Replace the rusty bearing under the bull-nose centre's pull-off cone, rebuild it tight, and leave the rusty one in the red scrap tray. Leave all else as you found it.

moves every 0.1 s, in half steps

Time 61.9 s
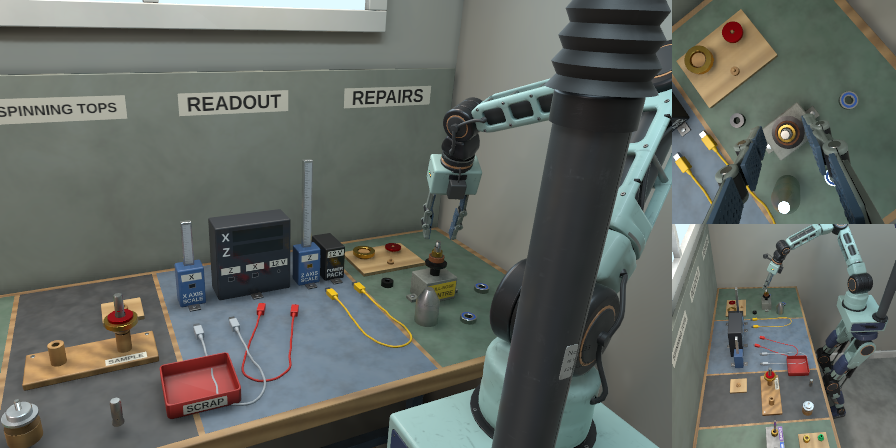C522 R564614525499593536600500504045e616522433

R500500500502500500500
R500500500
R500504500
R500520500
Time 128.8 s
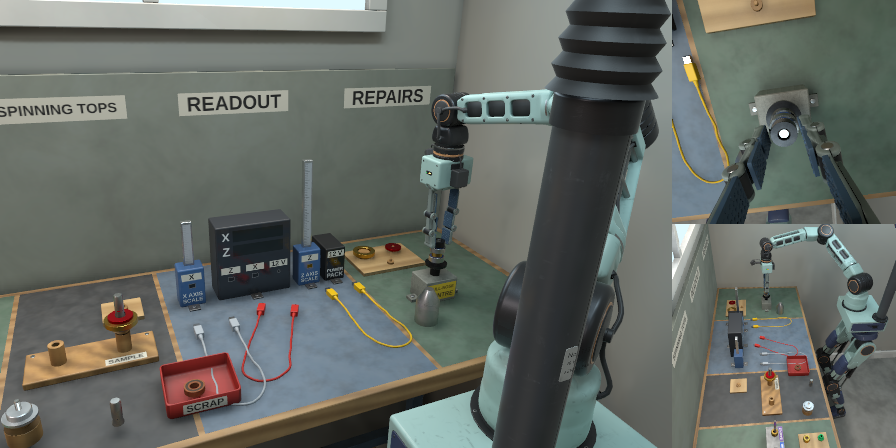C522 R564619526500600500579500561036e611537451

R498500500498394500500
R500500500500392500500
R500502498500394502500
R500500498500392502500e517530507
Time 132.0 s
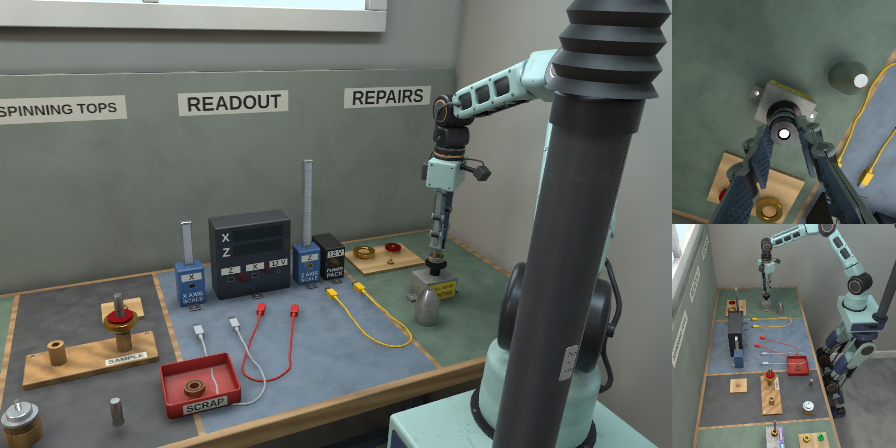C522 R564619525500600501450500413029e593521447

R498498500498536500500
hold
hold
R500498498500502500516
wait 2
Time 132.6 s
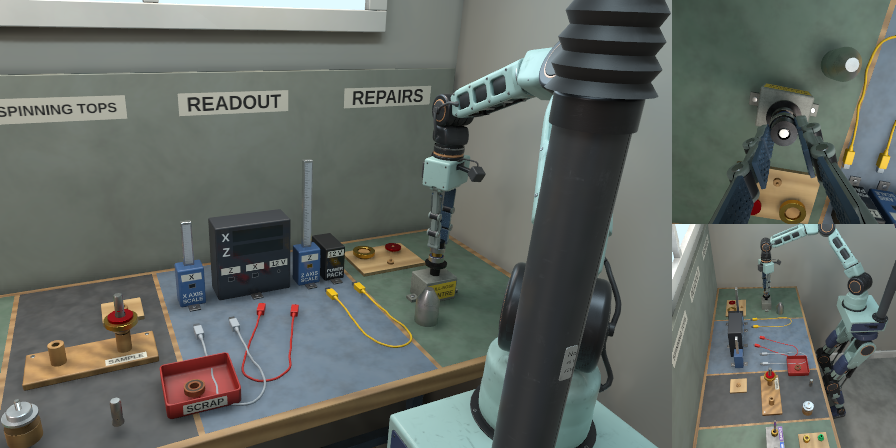C522 R564619526500600500437500422029e592520447

hold
hold
hold
hold
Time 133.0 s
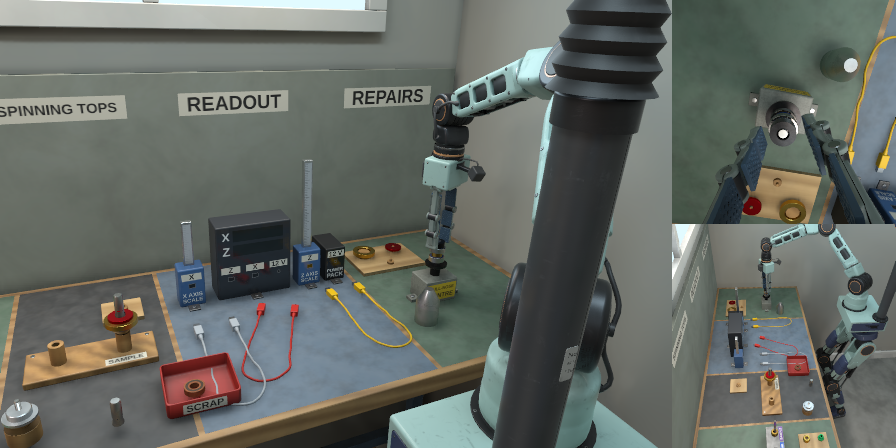C522 R564619525500600500437500422045e592520447

hold
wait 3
R500502500
hold
R502502500
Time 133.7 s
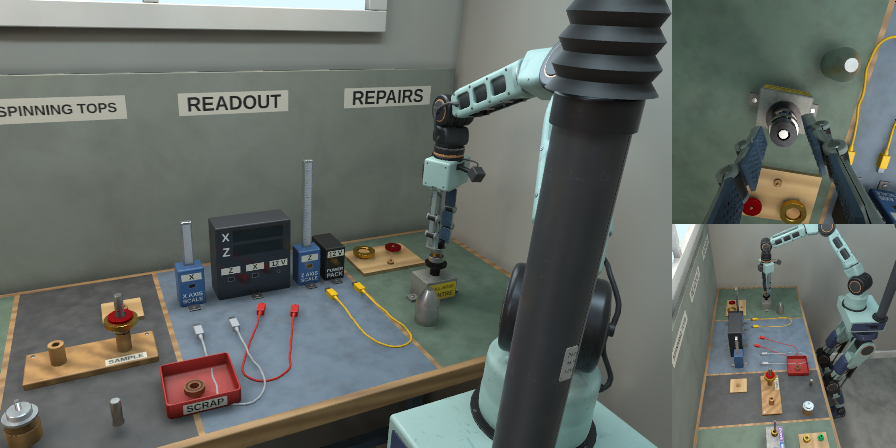C522 R564619525500600500437500423045e592520447

hold
hold
hold
R500488500502490500500
R498476498504478501500
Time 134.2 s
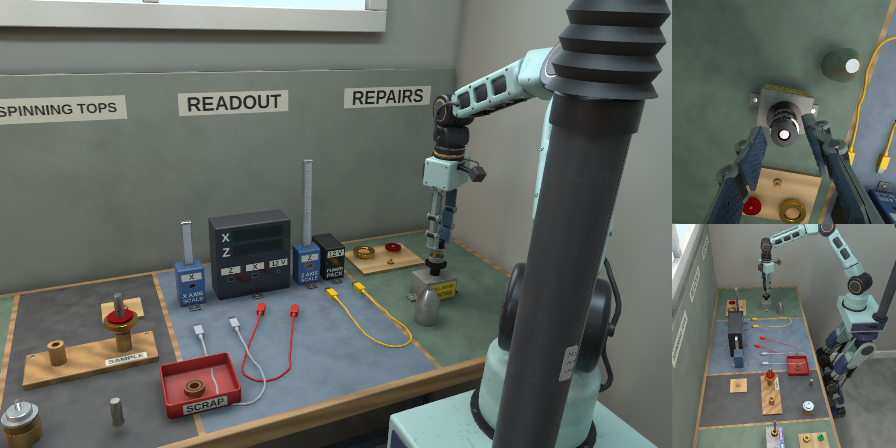C522 R564618525500600500439500421045e592520447

R498470489506456499500
R495472483509436498507
R492482476509422494500e521478465
R491492470510416490516e521480465
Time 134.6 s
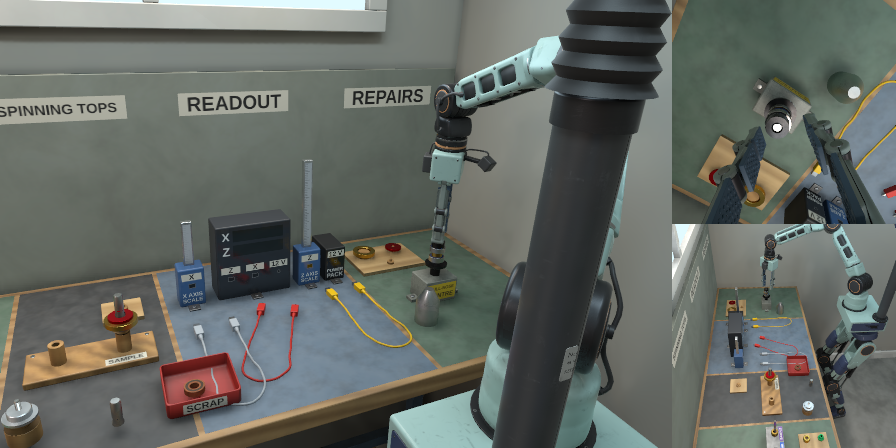C522 R563613522501600507479507403052e595515440

R490502466510414488500
R489508461510414488511
R488514457509414485500
R486518455509416485508
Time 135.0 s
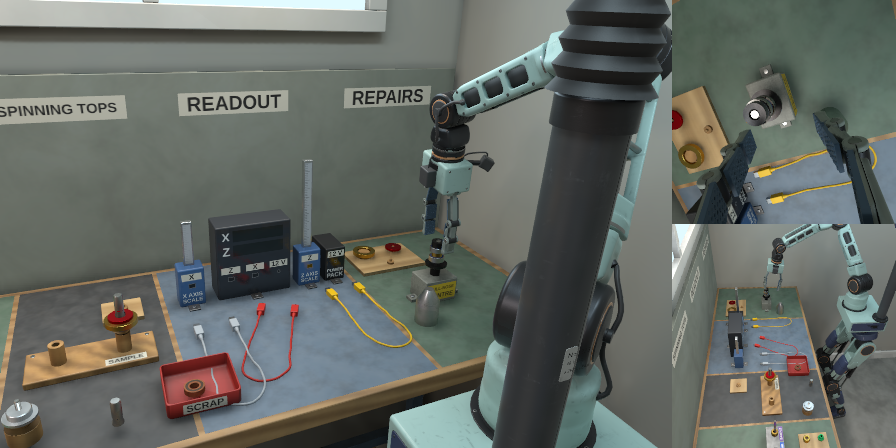C522 R561614514504599516543513411070e598510432

R484522454511414486500e523486466
R488524457511414486500e528492469
R489524463509414485500
R488526467509418485500
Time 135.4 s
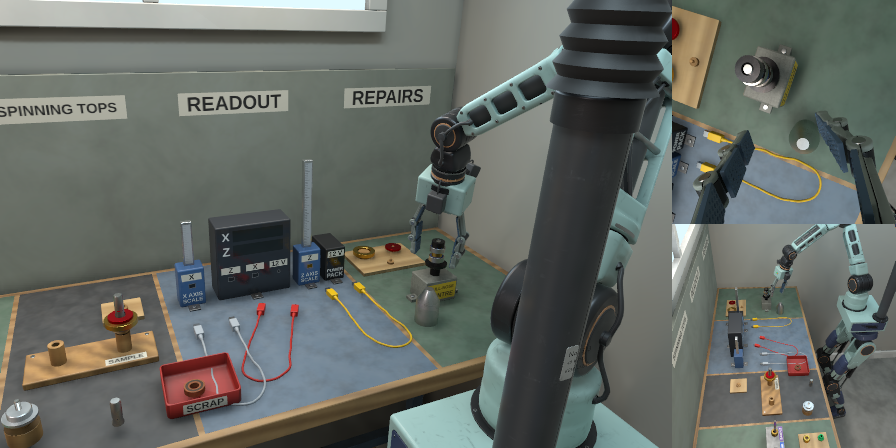C522 R558619504501597526589511457075e603508425

R490532468509424485500
R491536470509434485500
R494530480507452487500
R498522491504468491500
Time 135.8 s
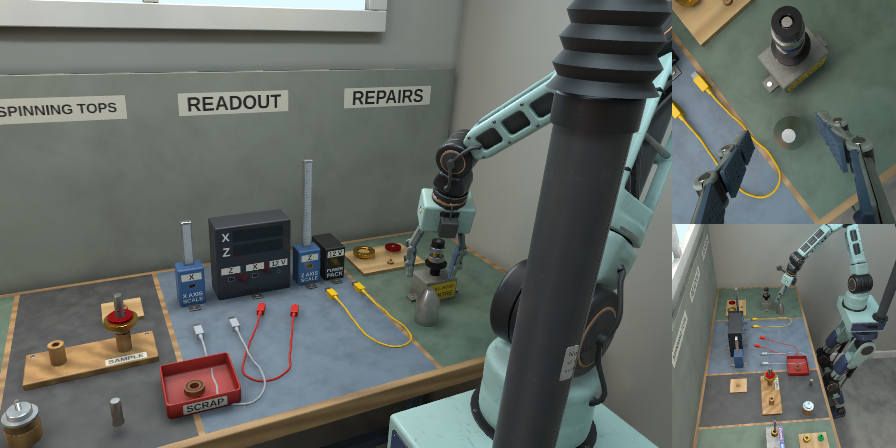C522 R556626498497595532600502504075e606508423

R500512498503484496500
hold
hold
hold
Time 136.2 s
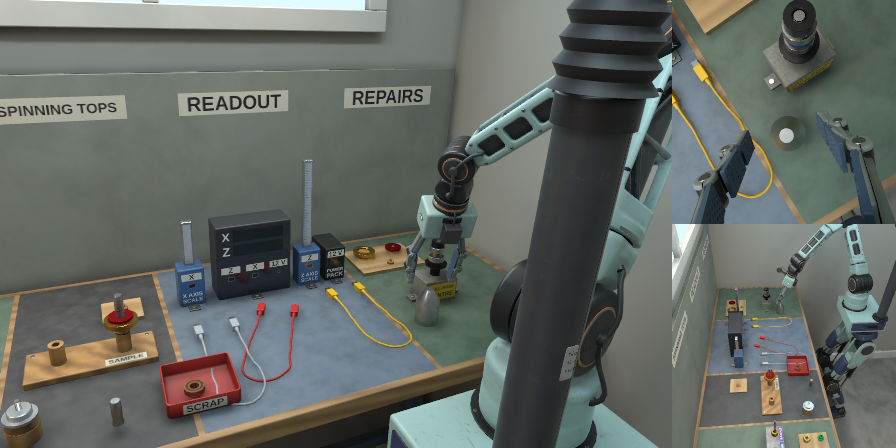C522 R556628498496594533599500512075e607509423

R500516500
R500534500e499514524
R498550502e498520534
R500558500e494524540
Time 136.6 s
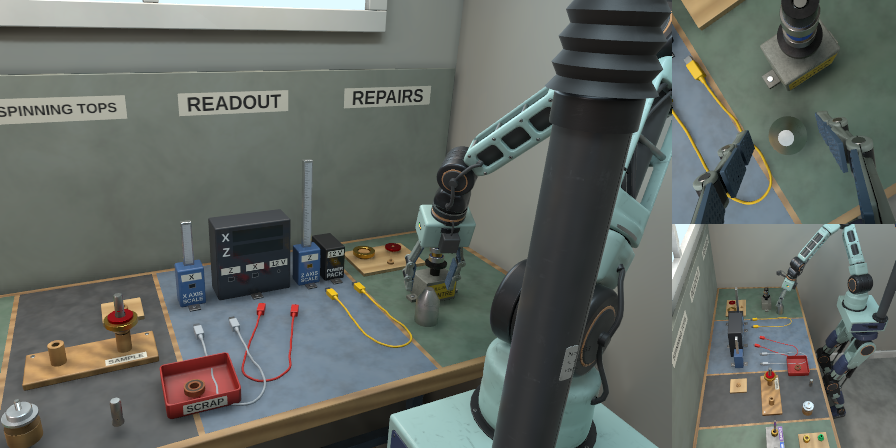C522 R556634498496594532599500511075e607511427

R500560498
R500558498
R500546500
R500534500500502498463
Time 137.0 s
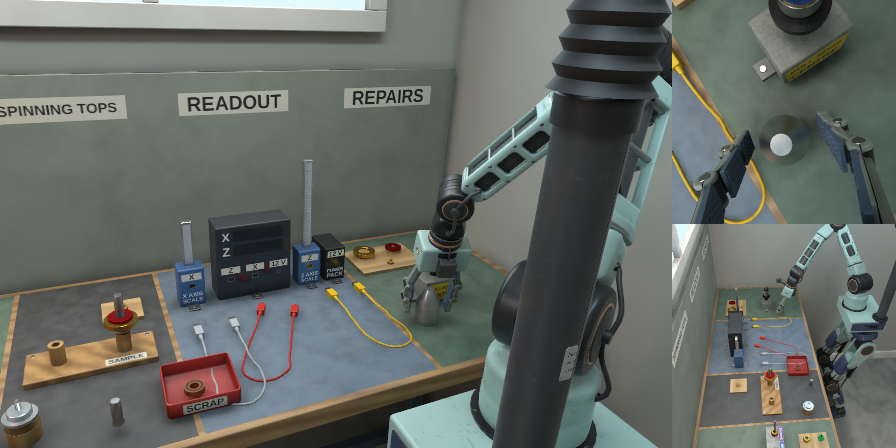C522 R556646498496595532599500512075e605516436

R500518500
R500508500500500500500
hold
hold
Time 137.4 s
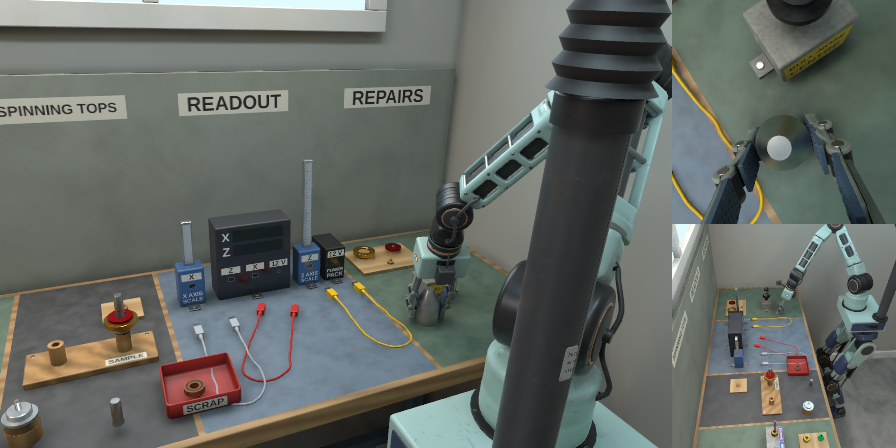C522 R556649498496595532599500511049e605518438

hold
hold
hold
R500482500
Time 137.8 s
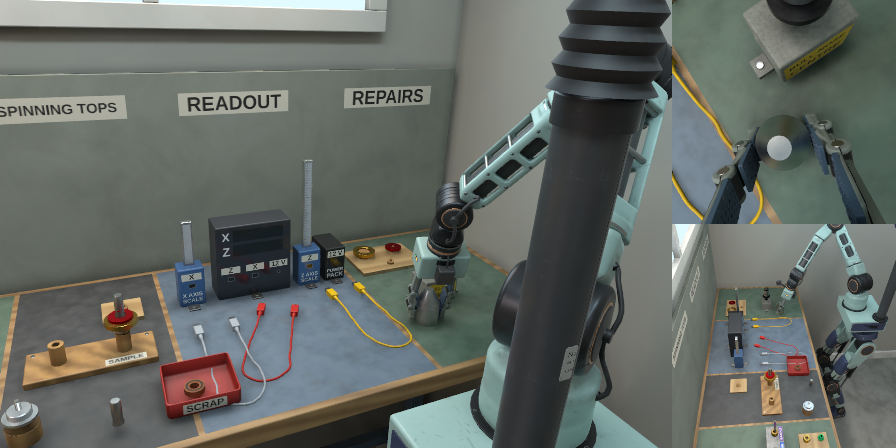C522 R556649498497595532599500511049e605518438

R500462502
R500436502500502500500e504470458
R502416502500504500500e506468448
R504402509500504500500e509468443
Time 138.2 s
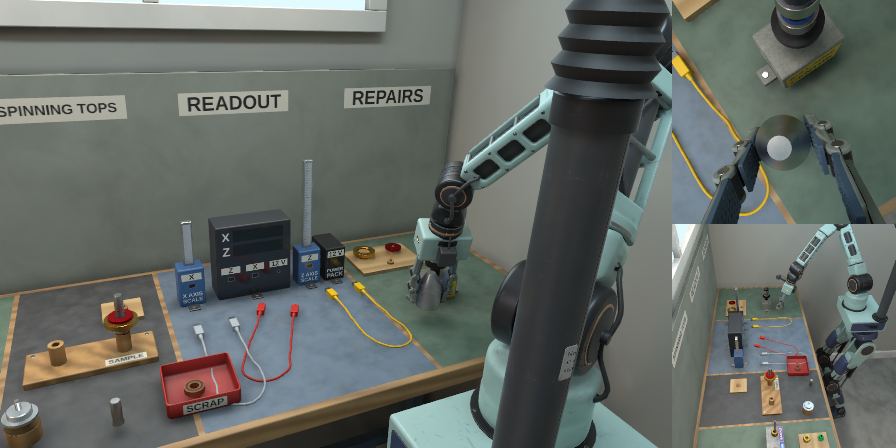C522 R556637498497595532600500509049e605512429

R505400517500504500500
R509404536
R515416552500504500500
R519432571
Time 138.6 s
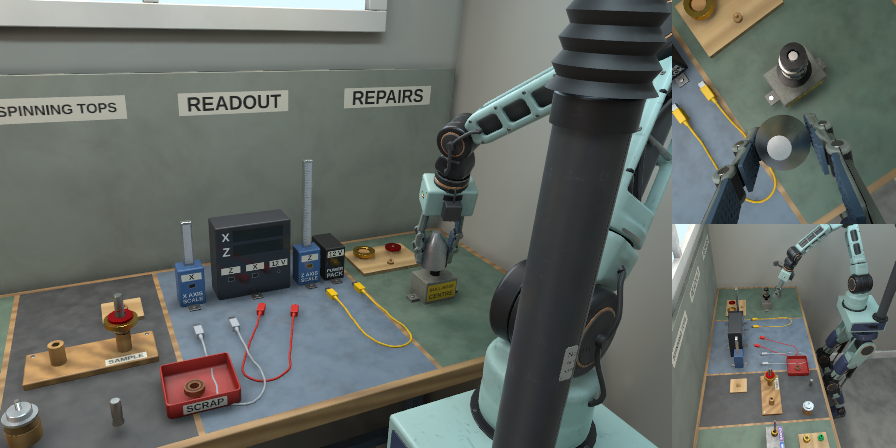C522 R558617505498595532600500507049e608509422

R523448582502504500500
R523470580502504500500
R519486571502504500500
R513504547
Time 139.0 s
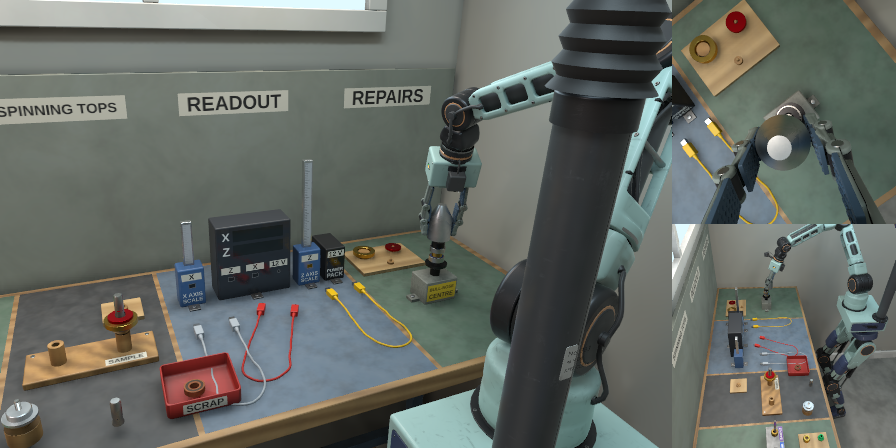C522 R563610522499595532600500504049e610515430

R507514526
R502510509
hold
hold
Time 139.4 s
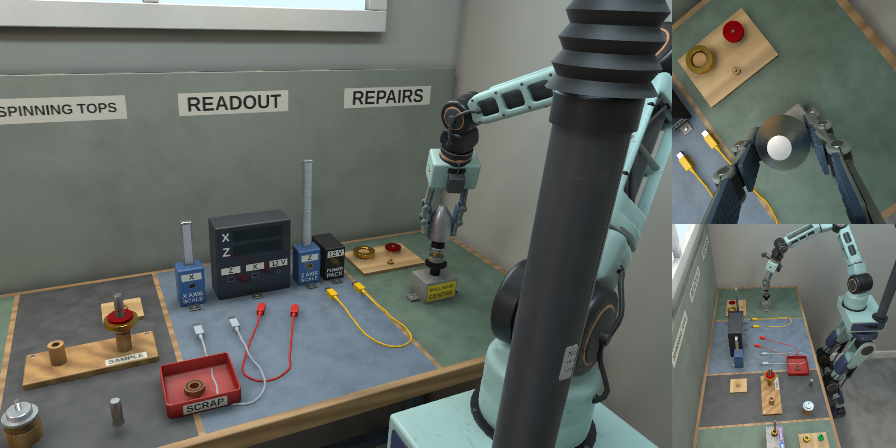C522 R564612526499595533600500504049e610517433

hold
R501506496
R501514496
R500522498
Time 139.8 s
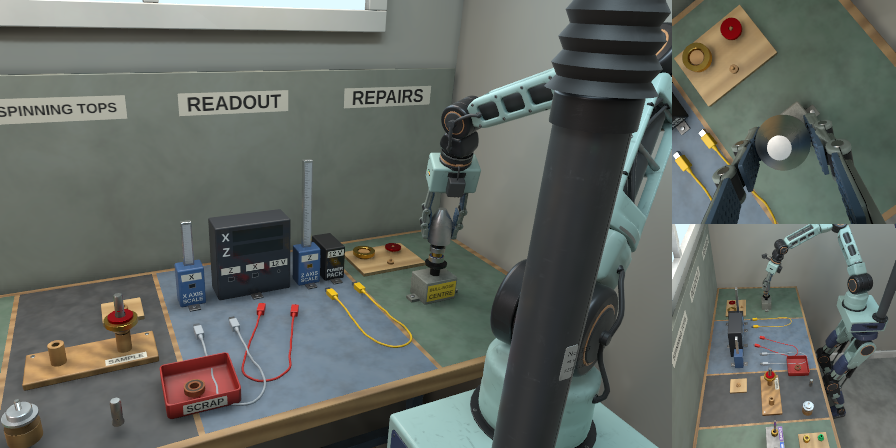C522 R564615526499595533600500504049e610517433

R500522500
R500518500
R500510498
hold
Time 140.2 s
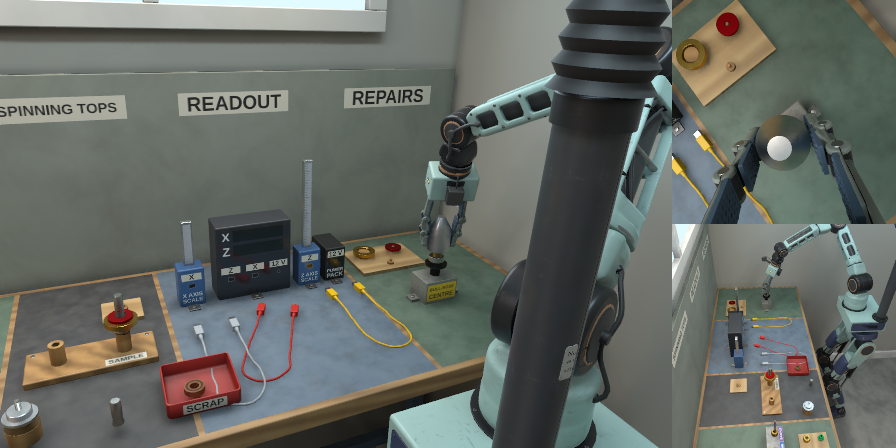C522 R564619526499595533600500504049e610519435

hold
hold
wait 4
R500510498e505508505
R500526498
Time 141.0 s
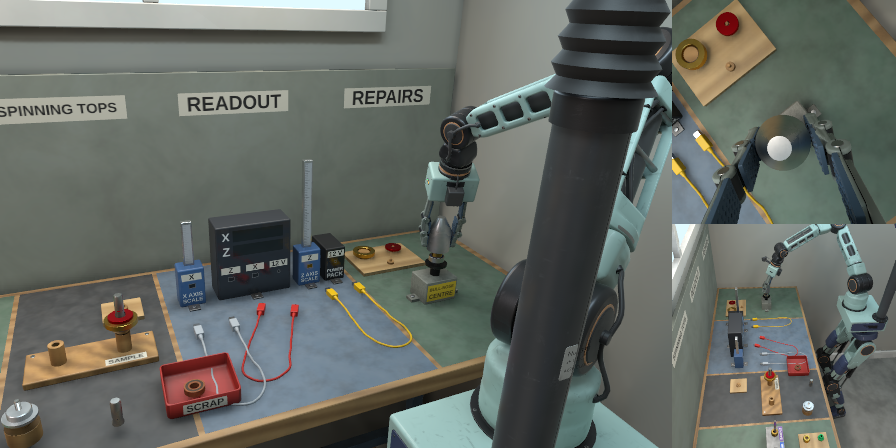C522 R564620526499595533600500504049e611519436

R500532498
R500528498
R500526498499502504500
R502526498499500508500
